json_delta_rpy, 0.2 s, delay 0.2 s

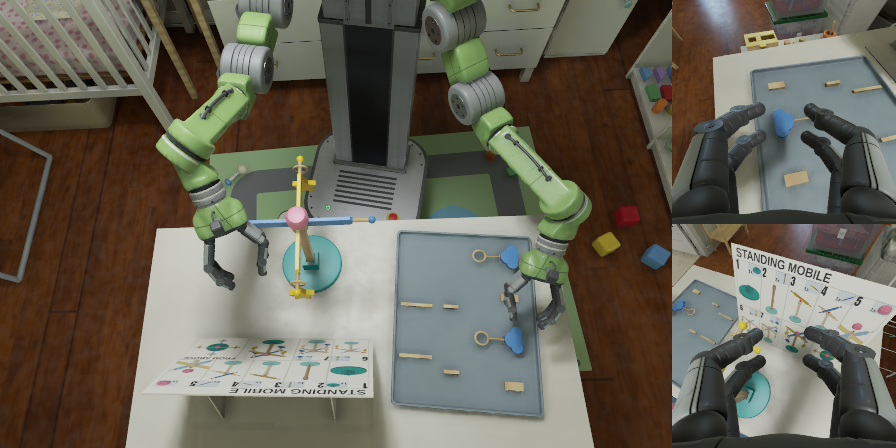R 699 -96 319, 58 40 -71, 57 -82 0, 45, tips 18 -31 147, 18 31 147, -18 31 146, -18 -31 146. L 624 467 108, 76 -7 -64, -9 -100 0, 42, tips 19 29 147, 18 -29 147, -18 -29 147, -18 29 147. Base. Camera 940 186 1201, -38 -14 -91, -20 98 -7

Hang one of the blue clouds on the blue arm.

{"right": {"position": {"x": -0.1, "y": 0.4, "z": 0.1}}, "left": {"position": {"x": 8.1, "y": -1.0, "z": -20.9}, "rotation": {"roll": 0.0, "pitch": 0.1, "yaw": 0.2}, "grip": 0.33}}
